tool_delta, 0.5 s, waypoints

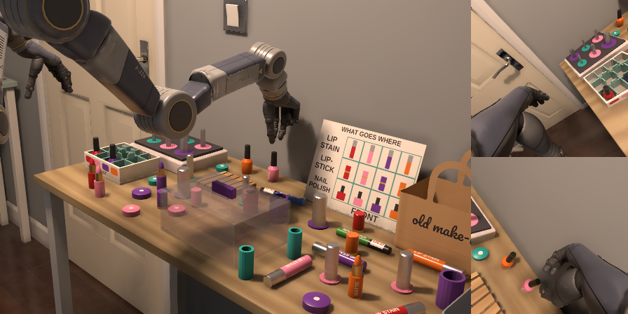R 105 418 1353, 1 100 0, 41 0 91, 22, tips 15 28 124, 24 65 126, 6 65 125, -10 40 66, -21 39 59. L -493 347 1492, 0 100 0, -70 0 -72, 96, tips 15 12 123, 21 -106 124, 4 -106 125, -13 -107 122, -28 -104 102. Base. Camera 539, 1 33 94, 100 -2 0

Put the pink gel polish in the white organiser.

R501502534500500500501t500500500i501500500m500501500r500500500l500500500 L500500500
